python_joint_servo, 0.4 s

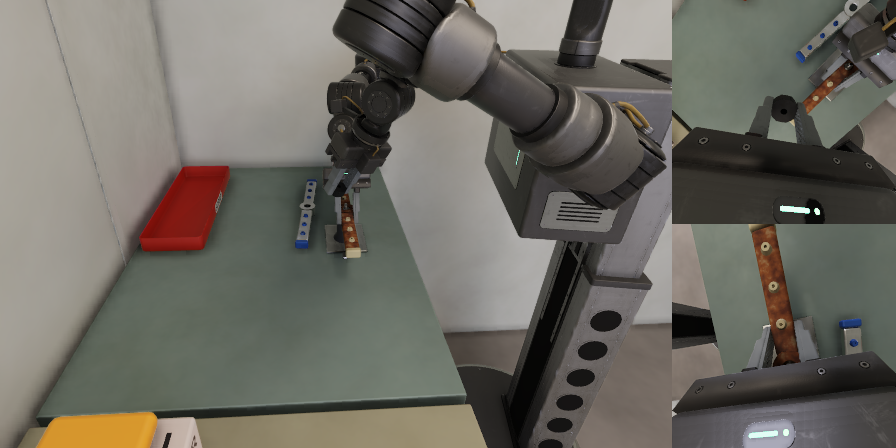R joints 89 24 -95 109 -57 6 -105, 459 -23 934, -10 48 -87, 98 19 0, 29. L joints 122 20 -104 133 -68 -6 153, 468 95 1074, 42 -17 -89, -71 -67 -20, 30. Torso joints 729. Base. Camera 382 857 1442, 10 -85 -51, -99 -12 1
right.servo_j([1.555, 0.420, -1.662, 1.906, -0.994, 0.096, -1.837])
right.gripper.move(0.029)
left.servo_j([2.137, 0.353, -1.814, 2.315, -1.179, -0.110, 2.678])
left.gripper.move(0.030)
torso.move(0.729)
base.move(0.000, 0.000, 0.000)

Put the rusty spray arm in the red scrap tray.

right.servo_j([1.637, 0.428, -1.608, 1.937, -1.041, 0.170, -1.768])
right.gripper.move(0.000)
left.gripper.move(0.000)
